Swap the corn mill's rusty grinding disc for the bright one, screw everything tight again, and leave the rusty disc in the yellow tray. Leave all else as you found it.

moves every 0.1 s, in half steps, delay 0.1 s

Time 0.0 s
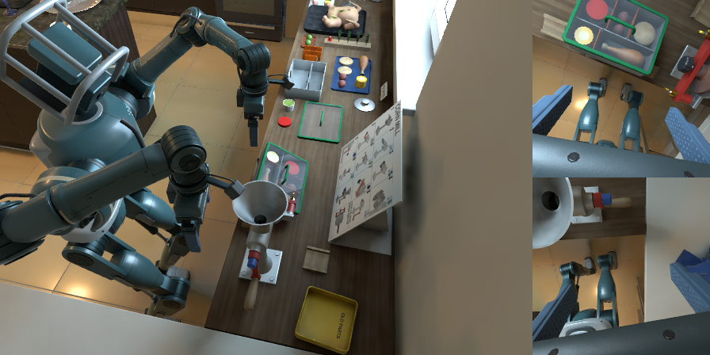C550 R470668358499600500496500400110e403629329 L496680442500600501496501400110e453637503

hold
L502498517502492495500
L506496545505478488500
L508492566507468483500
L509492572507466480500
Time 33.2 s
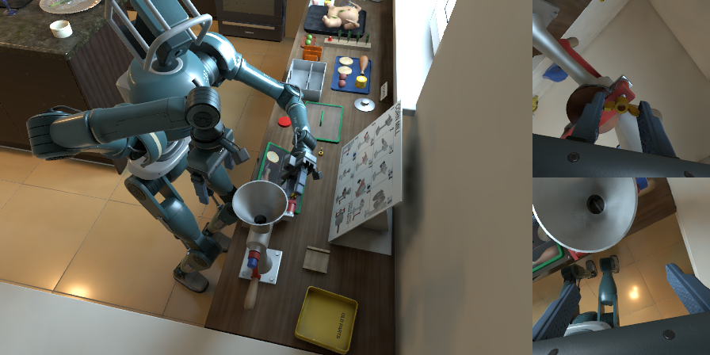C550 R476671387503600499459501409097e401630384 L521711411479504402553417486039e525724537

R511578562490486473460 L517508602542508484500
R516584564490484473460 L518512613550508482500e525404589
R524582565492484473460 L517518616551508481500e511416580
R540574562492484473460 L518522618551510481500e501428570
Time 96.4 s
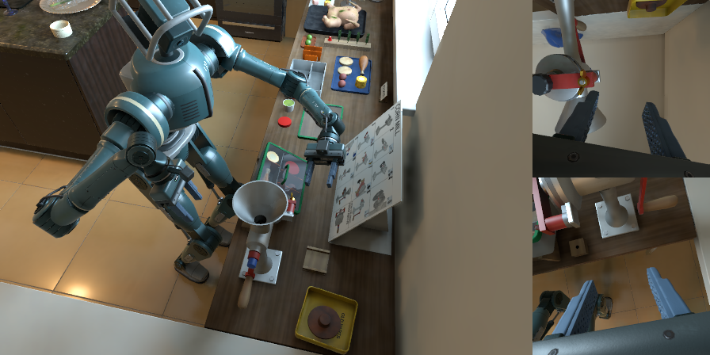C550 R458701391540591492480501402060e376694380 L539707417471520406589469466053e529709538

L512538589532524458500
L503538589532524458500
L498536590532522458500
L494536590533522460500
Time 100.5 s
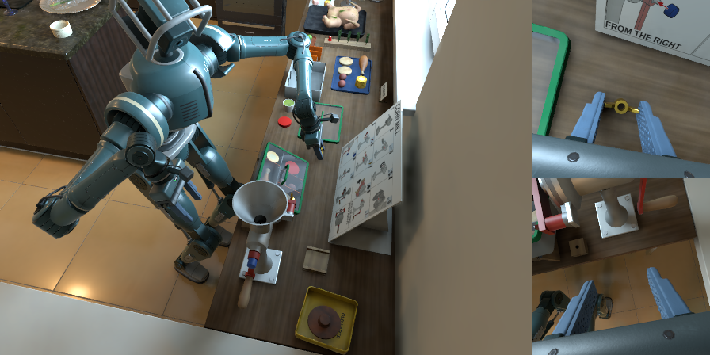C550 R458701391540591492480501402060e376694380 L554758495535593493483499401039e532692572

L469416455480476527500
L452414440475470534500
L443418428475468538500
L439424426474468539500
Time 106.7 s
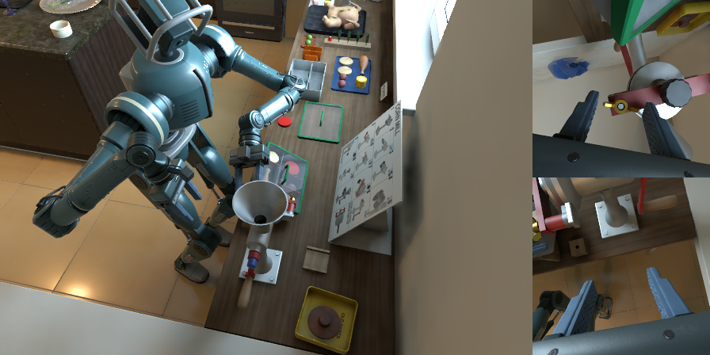C550 R458701391540591492480501402060e376694380 L489711413496534406589459481053e526710530

L483462514501500502500
L458474518503500514500
L432506516508502527500
L440538512510502535500
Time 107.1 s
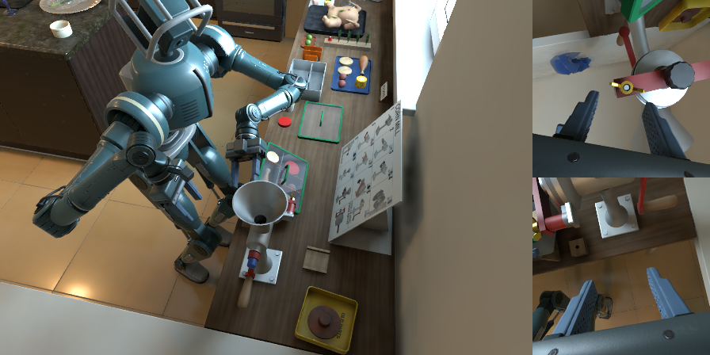C550 R458701391540591492480501402060e376694380 L483707416494535407592465481053e525710528

L471552505510502535500e488536507
L512550498511502537500
L541538492514504538500
L552496490512502539500
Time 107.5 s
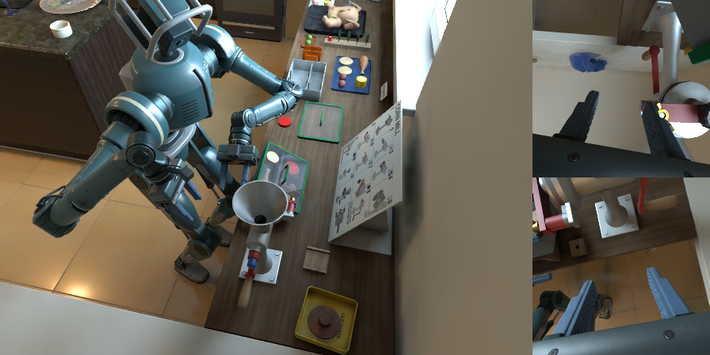C550 R458701391540591492480501402060e376694380 L478715417484539409597488478052e523715529

L544452492511500537500
L520430496511500537500
L486420503508502536500
L459460508510502535500
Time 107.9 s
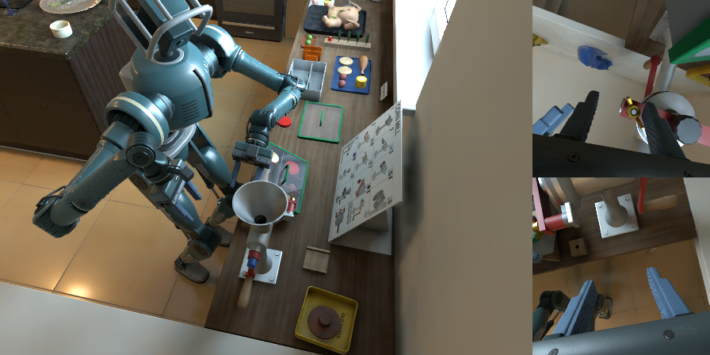C550 R458701391540591492480501402060e376694380 L485707416470541414595520476053e526709530

L450504509510502535500
L466540505511502537500
L497558499511502537500
L532538492511502537500
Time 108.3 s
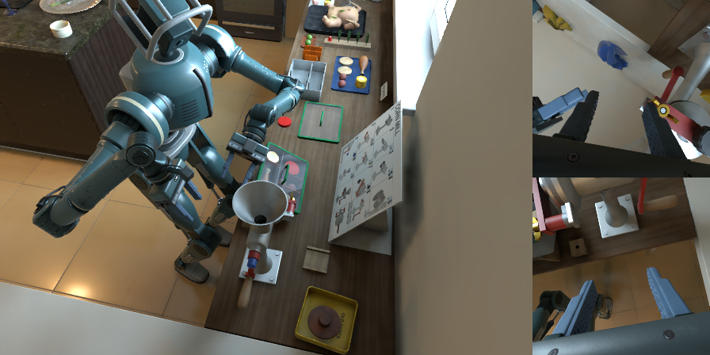C550 R458701391540591492480501402060e376694380 L478708417458538417586545478052e524715530

L557500487513502536500
L560462488513502536500
L549432489509500538500
L508436498508500536500
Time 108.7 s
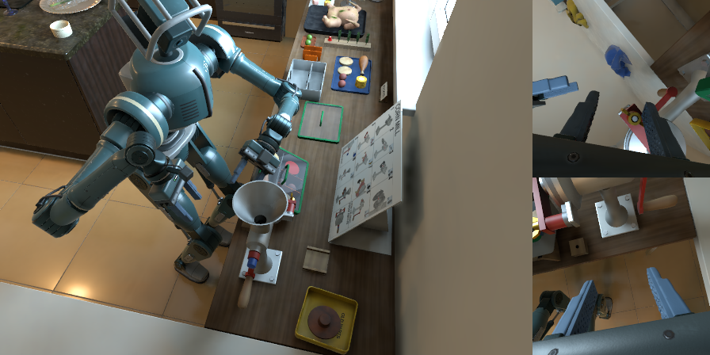C550 R458701391540591492480501402060e376694380 L487706415447533421570569481053e523715528

L463464507510502535500
L446498509510502535500
L452532508511502537500
L489550501510502535500
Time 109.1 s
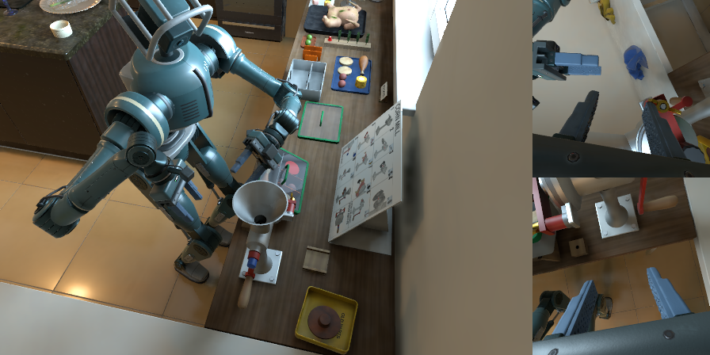C550 R458701391540591492480501402060e377694380 L483700416440525424553584486053e522717527

L534544491508502527500
L560518486506502515500
L565492485503500505500
L543458488
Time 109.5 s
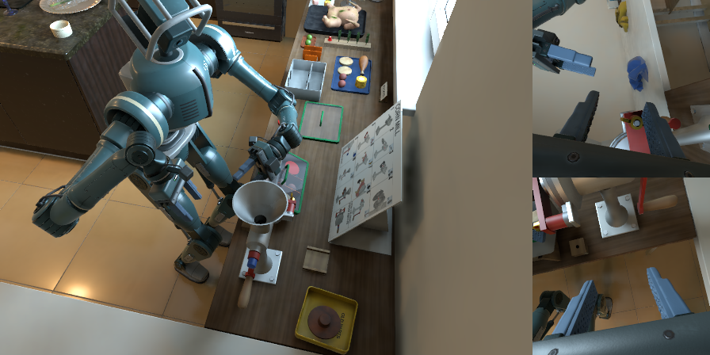C550 R458701391540591492480501402060e376694380 L485707416434517427535593491052e518723526

L504444498
L461460508
L442486511
L452534508
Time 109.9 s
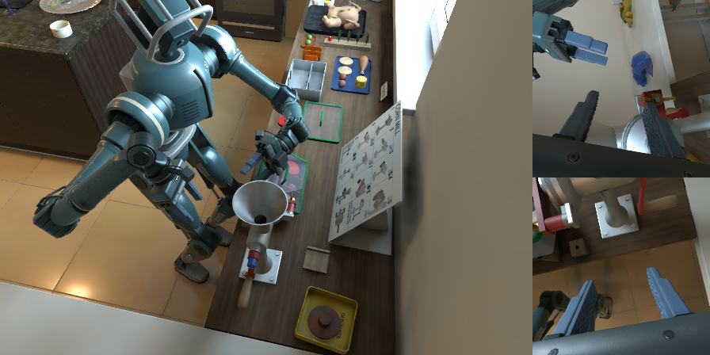C550 R458701391540591492480501402060e377694380 L488699415435517426535593491053e520718525

L474558503
L514552497
L545530491
L559498487
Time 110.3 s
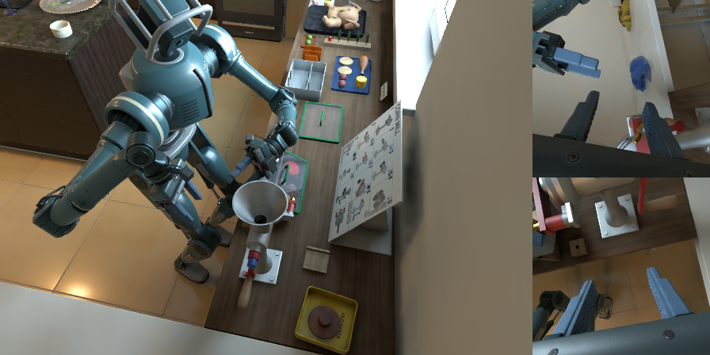C550 R458701391540591492480501402060e376694380 L482706416435516426535593490051e518723527

L558462485
L519450494
L469456505
L449476511
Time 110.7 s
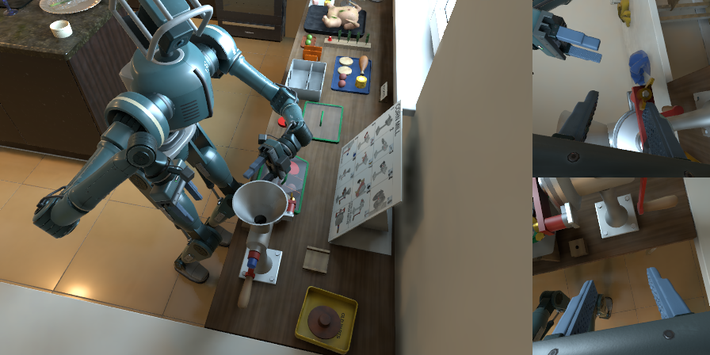C550 R458701391540591492480501402060e376694380 L491702413435517426535593491053e520719525

L453504510
L465526507
L473530505
L488534502
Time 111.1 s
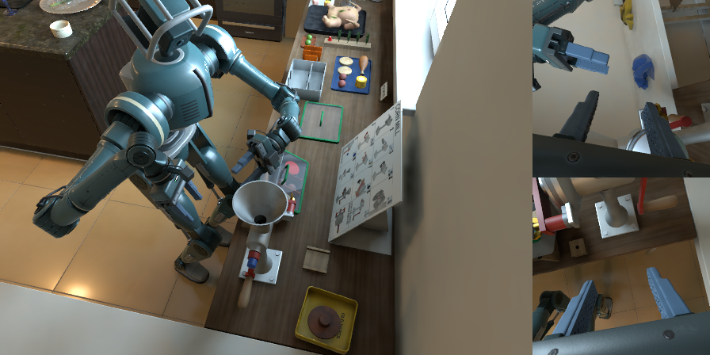C550 R458701391540591492480501402060e376694380 L482701416435517426535593490052e520720526

L499538498
L501534497
hold
hold
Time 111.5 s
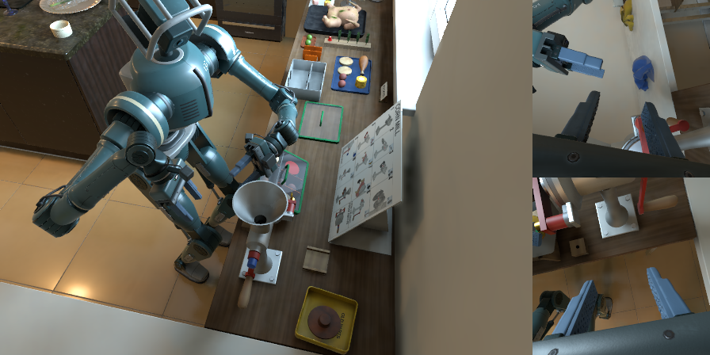C550 R458701391540591492480501402060e376694380 L481703416435515425535593488050e519722527

L502522499506500499540
L508504519506500499540
L513482541506500499540
L518462567507500501540
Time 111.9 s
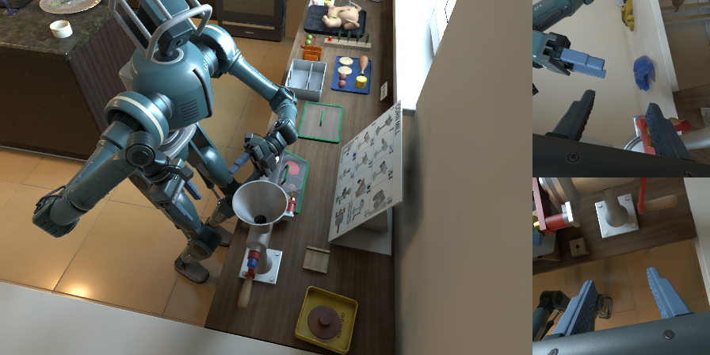C550 R458701391540591492480501402060e376694380 L481702416435515426535593488066e519722527

L517440582504498500535
L496428582
L485434577
L488444566
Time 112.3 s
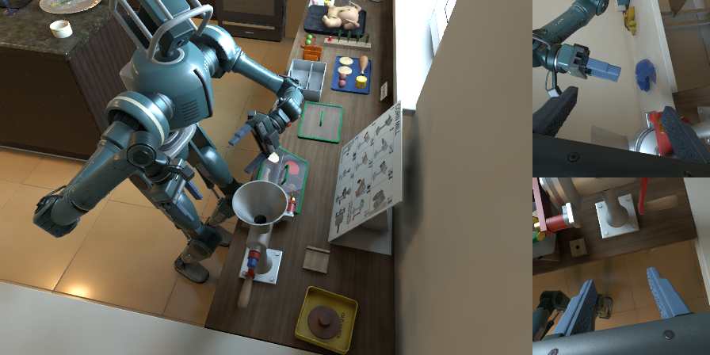C550 R458701391540591492480501402060e376694380 L482690433435517426535593491107e527716542

L492456552
L496474530
hold
hold
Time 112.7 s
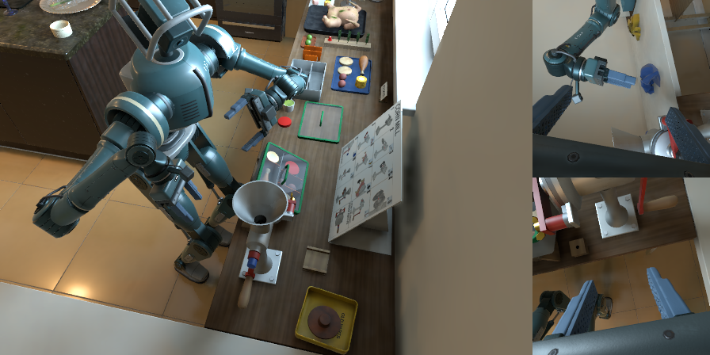C550 R458701391540591492480501402060e376694380 L481682443435517426535593491110e529713546

hold
hold
hold
hold
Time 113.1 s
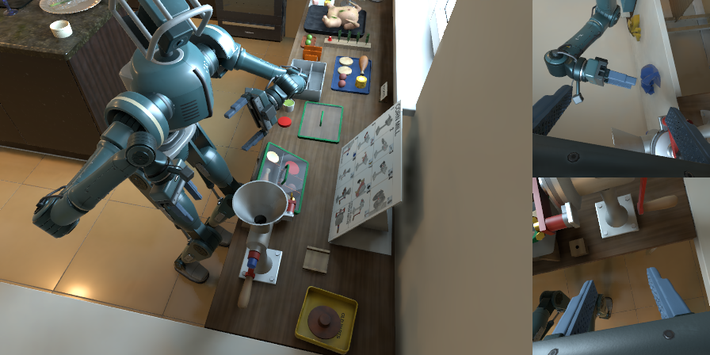C550 R458701391540591492480501402060e376694380 L481682442435517426535593491110e529713546

hold
hold
hold
hold
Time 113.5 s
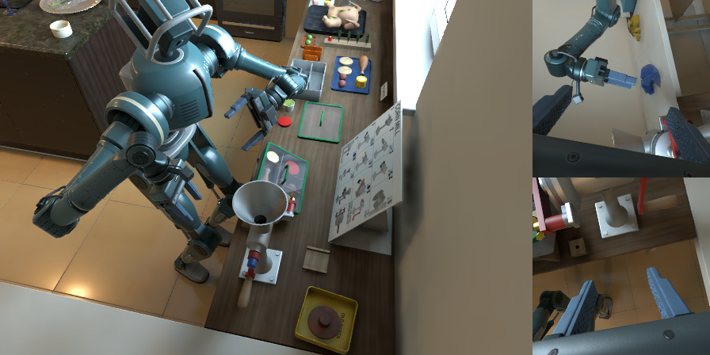C550 R458701391540591492480501402060e376694380 L481683442435517426535593491110e529713546

done
